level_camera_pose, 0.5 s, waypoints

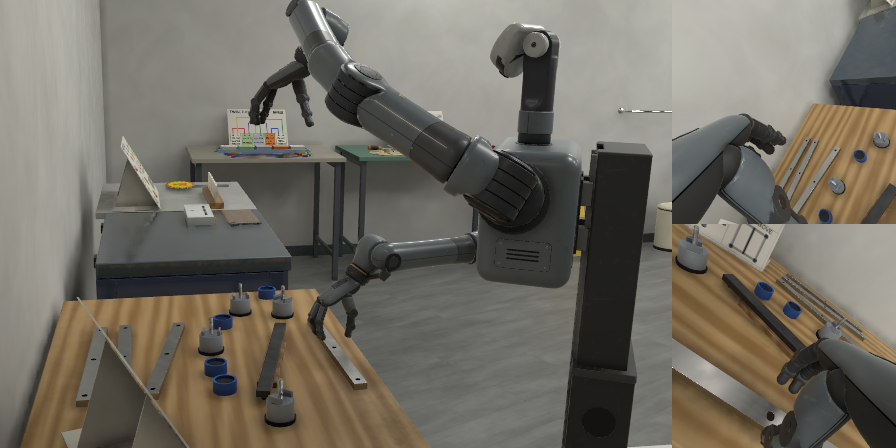R 15 658 1732, 2 100 -8, -96 0 -28, 49, tips 17 14 124, 27 80 125, 6 80 125, -16 80 121. L -112 146 1699, 0 100 0, 95 0 -31, 96, tips 17 13 122, 29 -106 123, 6 -107 125, -18 -107 121. Base. Camera 712, 1 22 98, 100 -3 0
R504664683502600492404500472049t500500500i500500500m500500500r500500500 L472536675500600500595500469096t500500500i500500500m500500500r500500500 B500500500

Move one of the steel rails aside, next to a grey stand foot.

R504669684502600493404500471046t500503500i500497500m500497500r500497500
